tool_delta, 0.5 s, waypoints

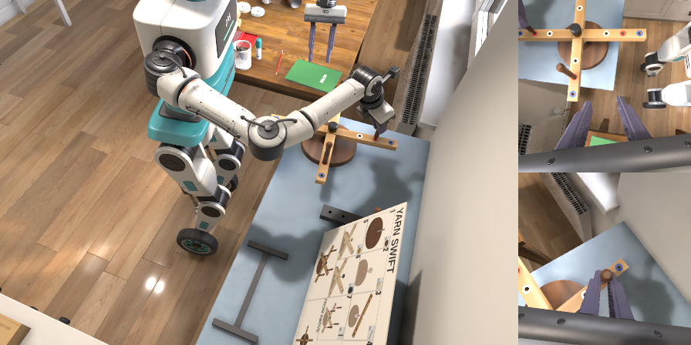R 380 842 779, 41 88 21, 46 0 -89, 13. L 212 796 1055, -3 93 -36, -99 1 10, 48. Base. Camera 1810, 1 81 58, 100 -1 0

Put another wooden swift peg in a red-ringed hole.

R499500504500500500487 L500500500 B500500500
